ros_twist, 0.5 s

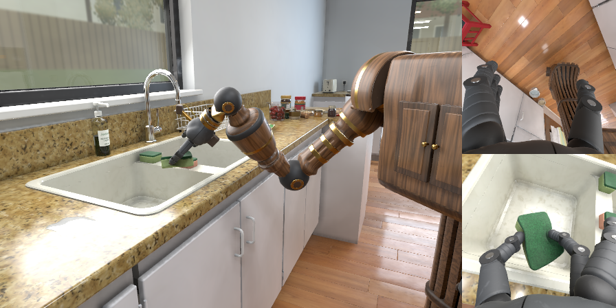R 619 -445 293, 55 -46 -70, -47 -86 19, 39, tips 0 -33 146, 23 100 131, 0 24 148, -23 100 131. L 435 370 329, 0 0 -100, 0 -100 0, 126, tips 0 76 145, 23 -74 147, 0 -74 147, -23 -74 147. Camera 731 478 532, -28 -93 -25, -96 29 -2

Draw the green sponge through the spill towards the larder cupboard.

right_twist: {linear: {x: 0.128, y: 0.188, z: 0.003}, angular: {x: -0.01, y: -0.01, z: 0.56}}
right_gripper: {position: 0.024}
right_thumb: {thumb_x: 0.000, thumb_y: 0.000, thumb_z: 0.000}
right_index: {index_x: 0.000, index_y: 0.000, index_z: 0.000}
right_middle: {middle_x: 0.000, middle_y: 0.000, middle_z: 0.000}
right_ring: {ring_x: 0.000, ring_y: 0.000, ring_z: 0.000}
left_twist: {linear: {x: 0.000, y: 0.000, z: 0.000}, angular: {x: 0.00, y: 0.00, z: 0.00}}
left_gripper: {position: 0.126}
left_thumb: {thumb_x: 0.000, thumb_y: 0.000, thumb_z: 0.000}
left_index: {index_x: 0.000, index_y: 0.000, index_z: 0.000}
left_middle: {middle_x: 0.000, middle_y: 0.000, middle_z: 0.000}
left_ring: {ring_x: 0.000, ring_y: 0.000, ring_z: 0.000}
